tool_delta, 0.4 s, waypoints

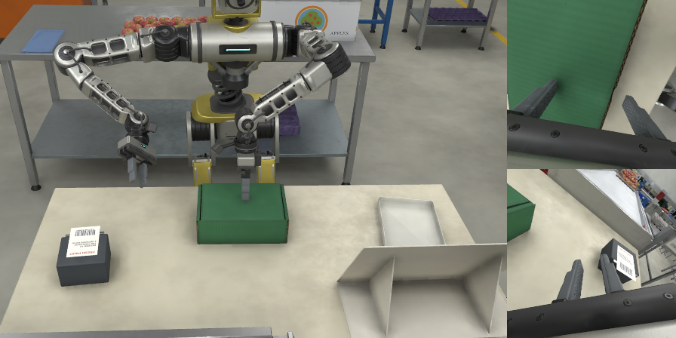R -298 919 1260, 14 37 -92, -61 -70 -37, 27. L 4 971 1307, 1 98 -18, -4 18 98, 101. Base. Camera 1062, 2 57 82, 100 -3 0

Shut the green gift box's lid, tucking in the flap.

R459545508508498466500 L500503501496500500497 B499500500
